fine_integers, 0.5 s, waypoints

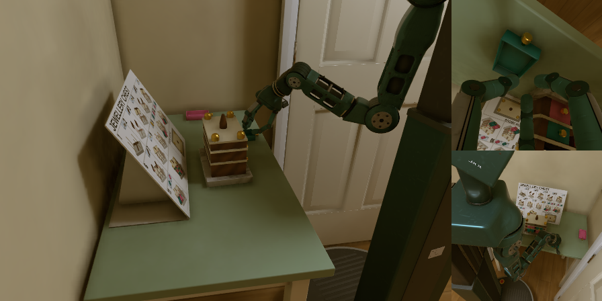R 343 335 859, 9 55 -83, -99 16 0, 25, tips 0 -21 152, 18 10 152, -18 10 152. Base. Camera -593 710 1331, 83 -25 -49, -30 -95 -1
34308,33512,85887,-17137,20119,5246,2466,0,-2069,15225,1774,1024,15227,-1794,1036,15218,0,0,0

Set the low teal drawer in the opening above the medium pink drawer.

34233,33619,83244,-17119,20119,5212,2414,0,-2113,15193,1756,972,15228,-1856,1058,15254,5,0,-4
